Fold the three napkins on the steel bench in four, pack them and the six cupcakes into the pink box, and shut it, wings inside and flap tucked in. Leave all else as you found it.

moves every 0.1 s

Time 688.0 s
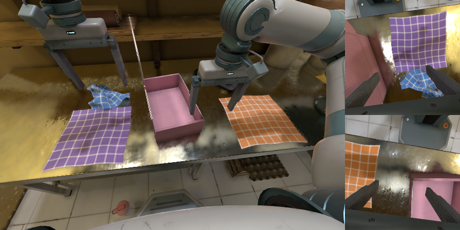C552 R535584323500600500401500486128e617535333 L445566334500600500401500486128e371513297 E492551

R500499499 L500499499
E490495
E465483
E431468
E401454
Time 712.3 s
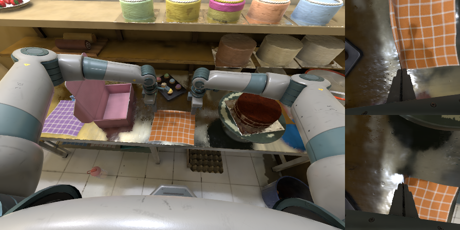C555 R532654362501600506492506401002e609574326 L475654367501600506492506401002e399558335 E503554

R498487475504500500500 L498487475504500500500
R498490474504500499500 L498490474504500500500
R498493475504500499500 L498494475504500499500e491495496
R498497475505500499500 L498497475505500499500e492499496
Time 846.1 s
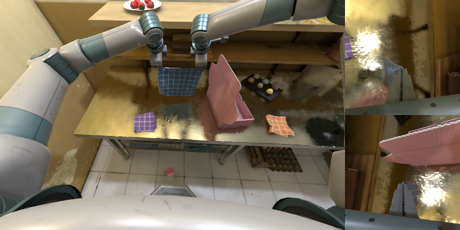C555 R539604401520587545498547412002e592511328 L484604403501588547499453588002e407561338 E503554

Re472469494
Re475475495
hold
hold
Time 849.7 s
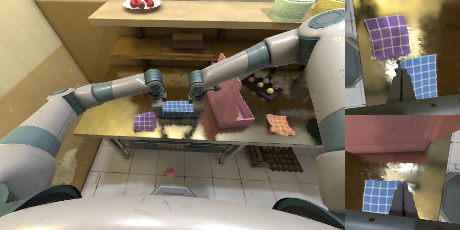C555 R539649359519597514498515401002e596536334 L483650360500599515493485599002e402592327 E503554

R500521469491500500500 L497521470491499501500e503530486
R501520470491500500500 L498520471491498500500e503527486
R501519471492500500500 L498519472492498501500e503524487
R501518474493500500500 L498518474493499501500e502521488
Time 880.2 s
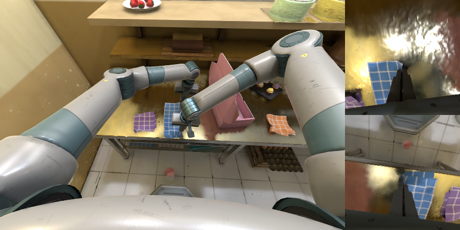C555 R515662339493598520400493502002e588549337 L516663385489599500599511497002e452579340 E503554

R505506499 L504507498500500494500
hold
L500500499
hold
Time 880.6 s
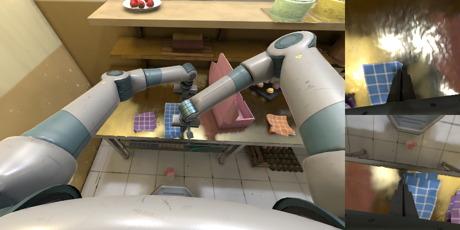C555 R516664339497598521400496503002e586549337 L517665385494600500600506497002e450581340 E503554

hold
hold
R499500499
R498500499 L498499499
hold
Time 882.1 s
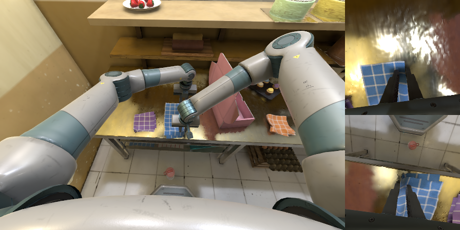C555 R517665339500598520400499503019e585549338 L518665385499600500600501498019e449582340 E503554

R508499498 L508499498500500498500
R509498498 L509498498
R509496499 L508497498
R506493499 L506493499
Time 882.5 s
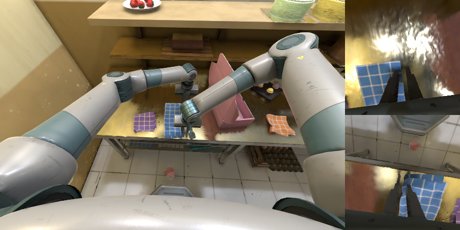C555 R520664339500598520400500502019e588550337 L521665385500600500600500497019e450582340 E503554

R504489499500500500504 L502488499500500500504
R502481500 L499481499
R502475500500500499504 L497475498500500500503
R501474501 L496474499
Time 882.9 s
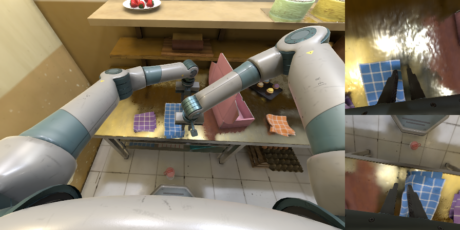C555 R521658339500598520400500502024e590546336 L521659384500600500600500497025e450579340 E503554

R500478500 L495477498500499500500
R500484501500497500500 L493483497499497500500
R499488501500494500500e503488498 L492486497497494499500
R499490502500491500500e503488498 L489489497496491499500
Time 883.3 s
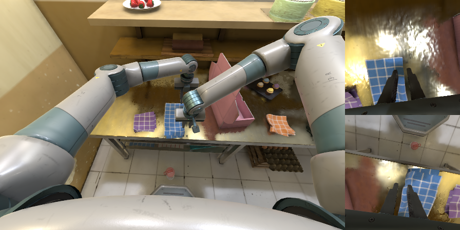C555 R521652340500598520400500498024e591540336 L519653384500600498600500502025e447576342 E503554

R499491502499488500503e501486498 L486490496495488499503
R499491503499485500500e504486497 L484491495494485498500
R499492503498482499500 L482491494493482498500
R499493503498480499500 L481493493492480498500
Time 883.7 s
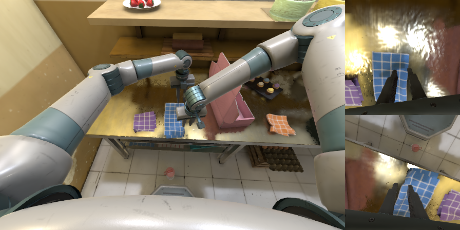C555 R521650341497598518402500480027e592535335 L514650383503600492598498520028e441575342 E503554

R498493504498479499500e509495497 L481492494492479498500
R498494504499478500500 L480494493492478497500
R498495504499478500504 L480495493492478497503
R498496504499477499500 L481495492492478497500
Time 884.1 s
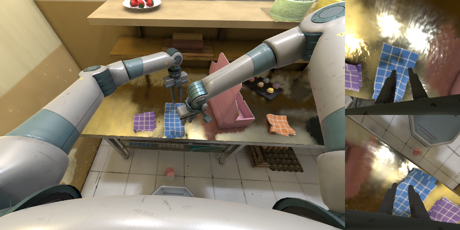C555 R520648343493599515410500456031e594533334 L508648381510598484590498544031e433577341 E503554

R498496504498478499500e503498499 L482495492493478498500
R498497504498479499500e504500499 L484496491493479498500
R498497505498480499500 L485497492494480498500
R499499505498481499500 L488499491495481497500
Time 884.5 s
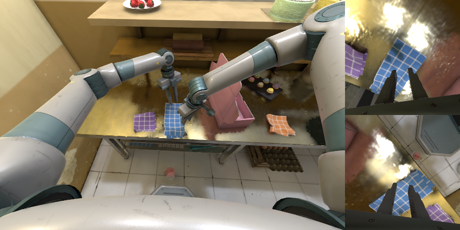C555 R520648345491599511424500435031e596532333 L502648378517597480576500565031e425579339 E503554

R499499506499482499503 L489499491497482497503
R498500507499482499500 L489501490498482497500
R497501508499482498500 L490501489498482497500
R496502509499482497500 L490502488498482497500
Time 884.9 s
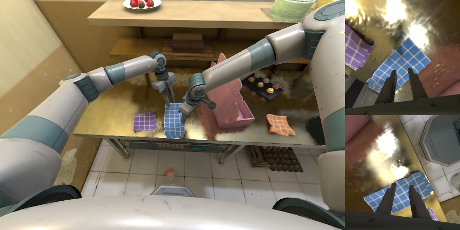C555 R519648348490599507439500421034e595532333 L499648375524595482561500580031e416582336 E503554

R496504510499481497500 L491503486498482496504
R495504511499481497500 L491504485498481496500
R495505512499481497500e486505505 L491504485498481496500
R495504512499482497500 L492504485498481496500
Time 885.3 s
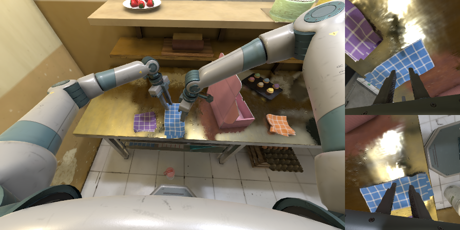C555 R517650352493600504458500409034e591533335 L496650371532594486542499591035e406586332 E503554

R496505512499482497503 L492505485498482496500
R495505512499482497500 L493505485498483496500
R496505512499483497500 L493505485499484496500
R496505512499484497500 L494505486499484496500
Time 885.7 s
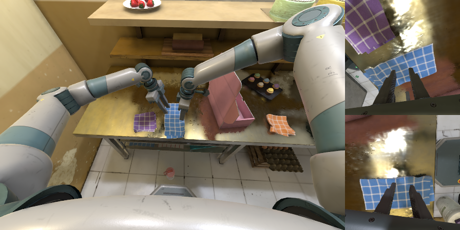C555 R516652356496600501478500402037e587535336 L493652366538592492522499597035e397589326 E503554

R496505511500486497500 L494504487499485497503
R497504509500488497500 L496504488499487497500
R497504507500489498500 L496503490499489497500
R498502506500491498500 L497503491499492498500
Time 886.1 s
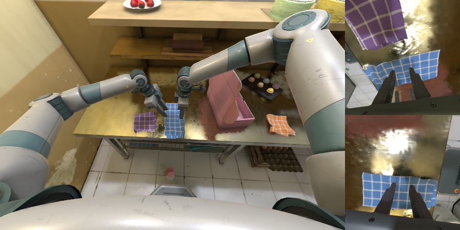C555 R515653359499600500492500400037e583538337 L492653362543590497507500600038e391592321 E503554

R499502505500493499500 L497502493499494498500
L499500496500496499500
L500500497
hold
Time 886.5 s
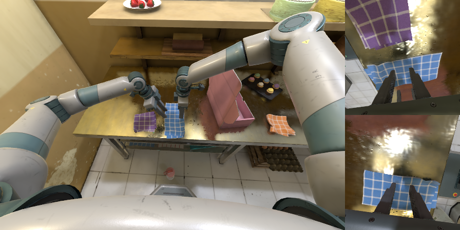C555 R514654361500600500497500400037e582539338 L491654361544590499502500600038e388593319 E503554

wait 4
L501499499
R501499499
hold
L501499499
R501499499
hold
hold
R501506498e496503501 L503505499
R501513498 L506512498
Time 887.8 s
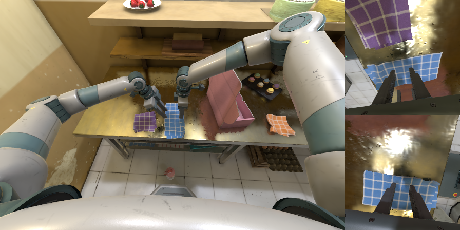C555 R514654361500600500497500400037e582539338 L491654361544590499502500600038e389594319 E503554

R501519497 L508518497
R500521498e498523502 L509519497
R500521497e503529501 L509519497
R500520497e504529501 L508518497
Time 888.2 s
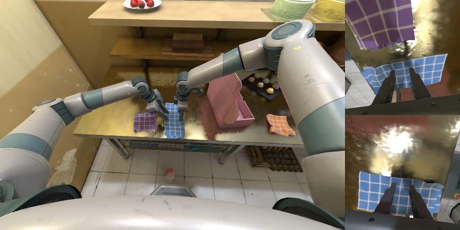C555 R514661360500600499497499400037e581545338 L494660361544590499503500600038e391597319 E503554

R501517498 L506515498
R501512499 L505510499
R501509499 L503508499
R501507498 L502507499
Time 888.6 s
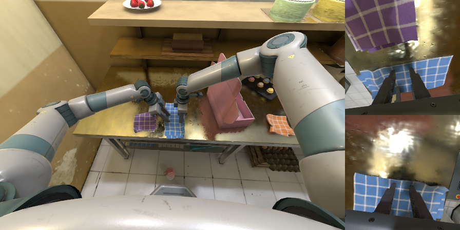C555 R514666360500600500497500400037e581550338 L496665361544590499503500600038e393600318 E503554

R500505498
R499502499500500500492 L500503498500500501490
L499503499500500501490
R499502499500499500492 L498503499500500501495
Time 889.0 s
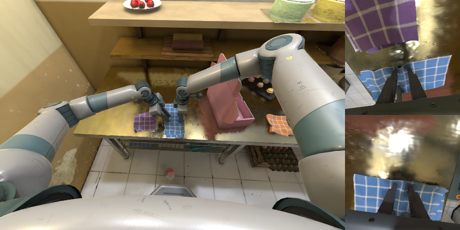C555 R514667360500600500497500400030e581551339 L496666361544590499503500600028e393600319 E503554

R499501499
R498501499500500500493 L497503499500500500492
hold
R498501499500500500494 L497502499499500500494
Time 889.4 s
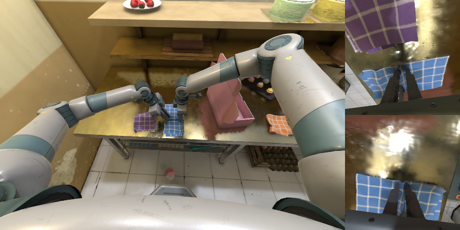C555 R513667360500600500497500400017e580551339 L495666361544590499503500600017e393600318 E503554

R498501499
R498501499500500500496 L497502499500500501496
hold
R499501499 L497502499
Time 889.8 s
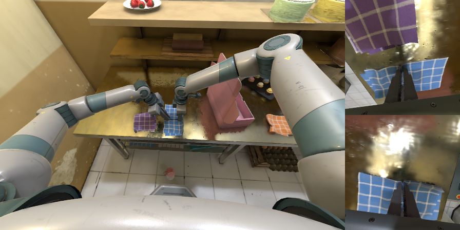C555 R513667360500600500497500400006e580551339 L495666361544590499503500600007e392600318 E503554

R499501499 L497502499
R498501499 L497502499
L497502499
R499501499 L497502499
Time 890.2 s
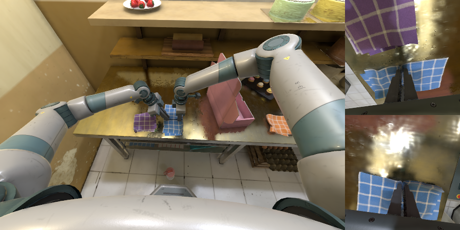C555 R512667360500600500497500400006e579552339 L494666361544590499503500600007e392600318 E503554

R499501499
hold
hold
hold
R501496499 L499497498
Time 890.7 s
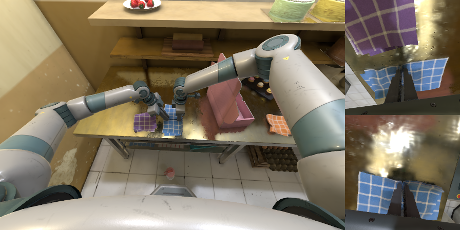C555 R512667360500600500497500400006e579552339 L494666361544590499503500600007e392600318 E503554

R501490498 L499491498
R501482498500500500495 L499483498
R500476498 L500476498500500500495
R500470496 L500470496
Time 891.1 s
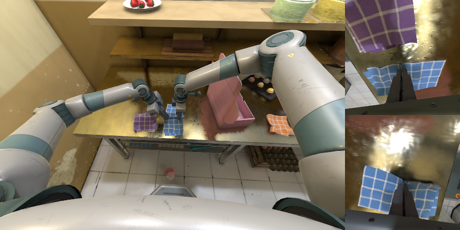C555 R512663360500600500497500400002e580548338 L494662360544590499503500600002e391598318 E503554

R500465494e505475498 L500465494
R499459491 L499459491
R499455487 L499455487e493478507
R498453483 L499453483
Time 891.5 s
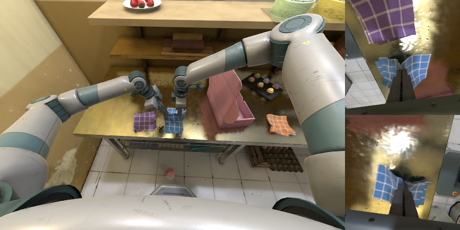C555 R511650357500600500497500400002e582539338 L493649358544590499503500600002e388592319 E503554

R499456480 L499456480
R498464478 L498464478
R498474476 L498473476
R497484471e500485497 L497485471
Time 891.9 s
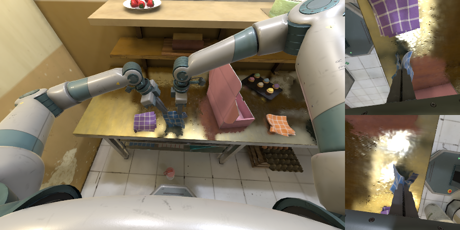C555 R511637351500600500497500400002e585530336 L492636351544590499503499600002e385586320 E503554

R497493464e497488498 L497493465
R496498456 L496498456
R496500450 L496500450
R496500452 L496500451e493517485
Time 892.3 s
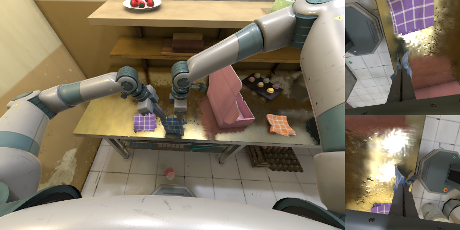C555 R510635338500600500497500400002e583525335 L491634338544590499502499600002e381587317 E503554

R496500457 L498500457e503541479
R497500463 L498501462e514562472
R497501466 L498502466e521570468
R498502469 L497502469e522562469
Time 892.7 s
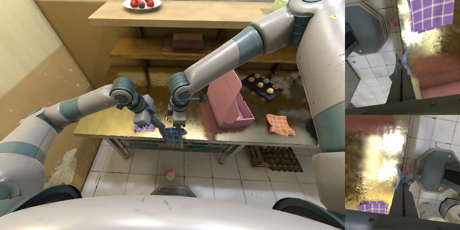C555 R508636325500600500497500400002e580525336 L490635325544590499503500600002e383604309 E503554

R498505474 L497505476e516544475
R499510481 L498511482e507526481
R499517488 L499518488
R499522492 L500522492
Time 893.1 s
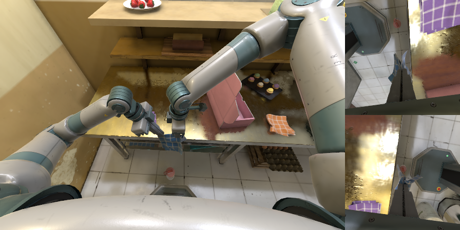C555 R508639318500600500497500400002e577527337 L489638318544590499503500600002e387616301 E503554

R499523493 L500523494
R500520495 L499520495
R500513496 L500512496
L500505497
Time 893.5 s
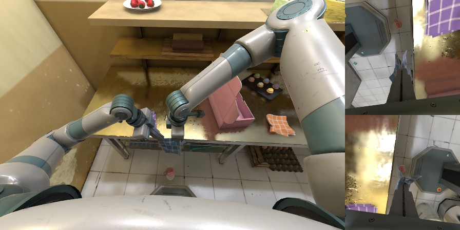C555 R507646316500600500497500400002e575533338 L489645316544590499503500600002e385619296 E503554

hold
hold
hold
hold
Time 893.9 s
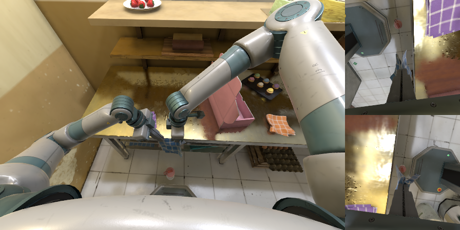C555 R507647316500600500497500400002e575534338 L489645316544590499503500600002e385619296 E503554

hold
hold
hold
hold
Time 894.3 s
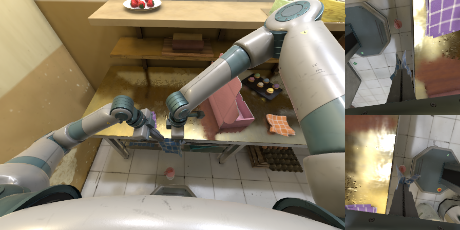C555 R507646316500600500497500400002e575534338 L489645316544590499503500600002e385619296 E503554

hold
hold
R502500504498500500500 L501501504498500500500
R502502509496500500500 L501502510496500500500
R502503516493500501500 L502503516493500500500
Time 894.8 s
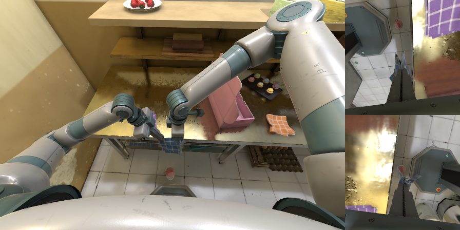C555 R507647318500600497497497400002e576534339 L489646319544590496503503600002e385619297 E503554

R501505520491500501500 L502504520491500501500
R501505523491500501500 L502505523491500501500
R501506524491500501500e508512500 L501506525491499501500
R502506525493500500500 L501506525493499500500
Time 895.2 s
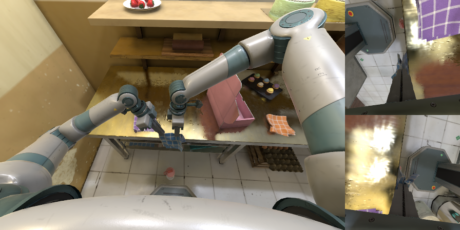C555 R507649326499599486497486401002e580537338 L489648326543589486503514599002e388617300 E503554

R501506525495500500500 L501506524495500500500
R501507525 L501507525497500500500
R501507525 L501507525
R502509525 L502509525
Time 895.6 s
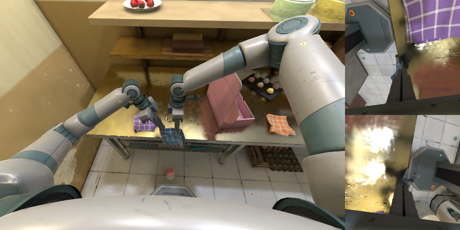C555 R508651335500598482497482402002e581541338 L489650335543588483503518598002e391616304 E503554

R502509526 L502509525
R502510526 L502510526
R502511526e496511501 L501510526
R502511525 L502511525e510497509
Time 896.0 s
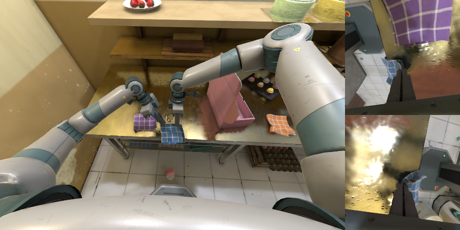C555 R508655344500598482497482402002e580545339 L490654344543588483503518598002e394616306 E503554

R502511525 L501511524e510497509
R501510523 L501509524
R501510521 L501510522
R501509520502500500500 L502509521502500500500
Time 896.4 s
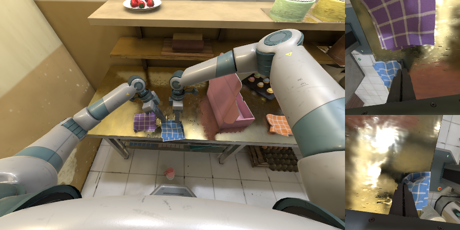C555 R508659352500598482497482402002e578549339 L490658352543588483503518598002e397615309 E503554

R501509521504500500500 L502509520504500500500
R502510520506500500500 L501509520507500500500
R501510519508500500500 L501509519509499500500
R501509517510500500500 L501509518510499500500
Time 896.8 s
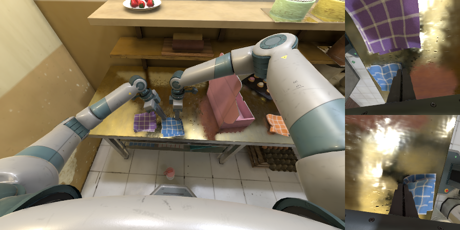C555 R508663359500599489497489401002e576551339 L490661359544589489503511599002e399615310 E503554

R501508516510500500500 L501508516510500500500
R501506513509500500500 L500507513509500500500
R501504510507500500500 L500505509507500500500
R501502505 L500503505
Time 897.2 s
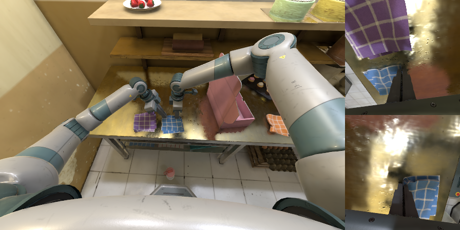C555 R508665363500600499497499400002e576551339 L490663364544590498503501600002e398616309 E503554

hold
R501501500501500500500
hold
hold
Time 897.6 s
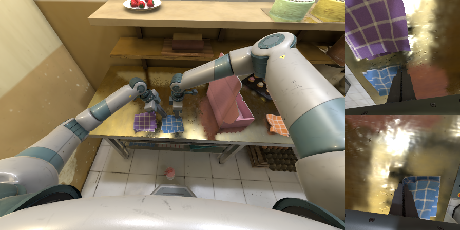C555 R508665364500600500497500400002e576551340 L490663364544590499503500600002e398616309 E503554

hold
L501501501500500500510
L501502502500500500518
L501500503
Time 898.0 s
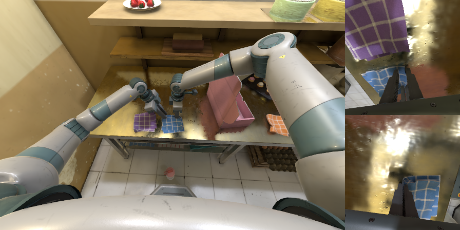C555 R508665364500600500497500400002e576551339 L490664365544590499503500600020e399616309 E503554

R501500499500500500512 L501498503
L499493502
R500499500500500500514 L497489501500500501504
L493481501
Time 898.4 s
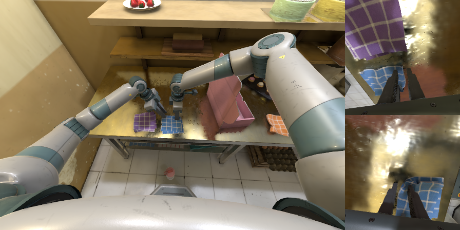C555 R508665364500600500497500400028e575551339 L489662366544590499503500600024e398616310 E503554

R498498500 L489475501
R496499500 L486470501
R493499500e491501501 L484467500500500500504
R489500499 L482467499501501500500
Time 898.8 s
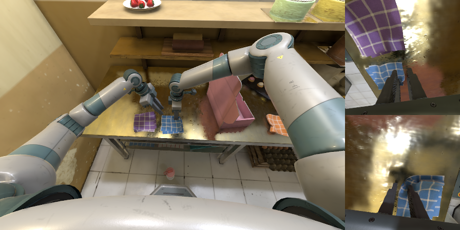C555 R507665364500600500497500400028e574551339 L485653366543590499503500600028e395612311 E503554

R486500499 L479467499502502501503
R486500499 L475465499505503502500
R489500500500500500503 L471463499506504504500
R494501499 L467462498508506505500
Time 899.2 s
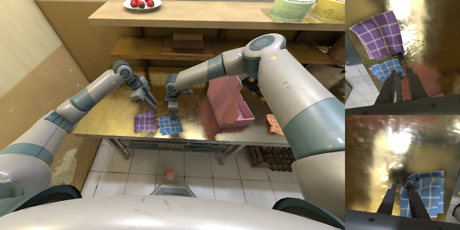C555 R502666364500600500497500400031e570552340 L476641366541591502506495600031e388606311 E503554

R497503498 L464460498510507507505
R500504498 L462460497511508507500
R500504498 L461458497512508508500
R500502499 L460459496513509508500
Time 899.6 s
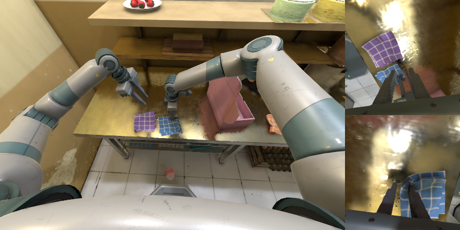C555 R502667364500600500497500400031e569553340 L463628366534593511516482597036e379597310 E503554

R499501499500500500494 L460458497513509509504
R499501499 L461460497512509509500
R499501499500500500490 L464459498512508509500
R499501499 L465460497511508509500
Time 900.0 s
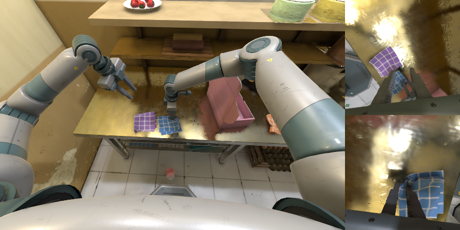C555 R501667364500600499497499400020e569553340 L450614365526594522528471591040e370587306 E503554

R499501499500500501493 L466458498512508510500
L465456497512508511500
R499501499501500500496 L465454498512508512500
L465453497512509512500
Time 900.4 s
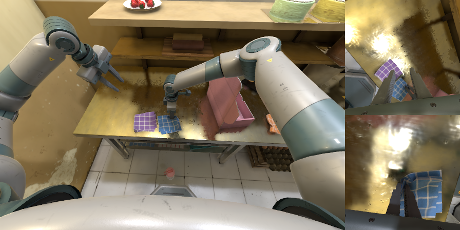C555 R500667365500600500497500400009e568554340 L437600364516593534540463583040e363577303 E503554

R499501498501500500497 L465454497513509513500e480467487
L466455497513509513500e480467485
R499501498 L468457497513508513500
L472461498511507511500
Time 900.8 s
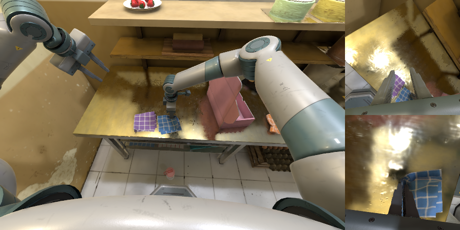C555 R500667365500600500497500400004e568553340 L426585364507588546555458572040e356566298 E503554

R499501498 L475466498510506510500
R499500498 L479472498508505508500
L485478498506504507500
R499500498 L491486498
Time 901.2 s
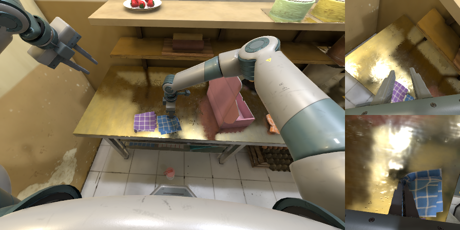C555 R500667365500600500497500400004e568553340 L419576363502584554563457565040e353561294 E503554

hold
hold
hold
R501500500500500500507
R501499501500500500518
